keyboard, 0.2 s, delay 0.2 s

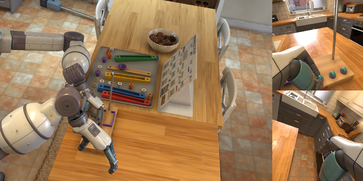R -12 1057 832, 0 100 0, 85 0 -52, 119, tips 21 -14 152, 30 130 154, 6 130 155. L -63 1294 1214, -6 91 -42, -99 0 16, 3, tips 21 -41 154, 24 -75 155, 9 -55 85. Base. Camera 1345, 8 65 75, 99 -12 0

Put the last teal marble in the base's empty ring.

L> z4 thumb 0 3 0 index 0 -3 0
